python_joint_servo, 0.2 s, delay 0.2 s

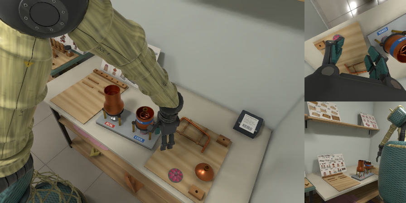R joints 167 23 -34 125 -19 -33 25, 474 -558 210, 1 2 -100, 73 68 2, 69. Torso joints 590. Base. Camera 30 -694 913, 63 28 -72, 46 -89 5
arm.servo_j([2.909, 0.408, -0.587, 2.176, -0.333, -0.569, 0.430])
arm.gripper.move(0.069)
torso.move(0.590)
base.move(0.000, 0.000, 0.000)

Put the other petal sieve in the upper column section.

arm.servo_j([2.856, 0.532, -0.693, 2.106, -0.413, -0.502, 0.386])
arm.gripper.move(0.066)
